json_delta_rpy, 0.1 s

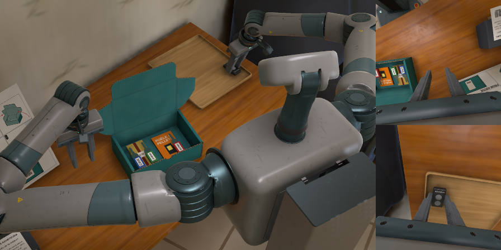R 693 -328 29, 25 6 -97, -22 98 1, 35. L 441 362 182, 0 0 -100, 0 100 0, 40. Base. Camera -455 596 1420, 54 -35 -77, -49 -87 5

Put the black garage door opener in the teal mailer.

{"right": {"position": {"x": 0.1, "y": 0.1, "z": 12.5}, "grip": 0.20}}
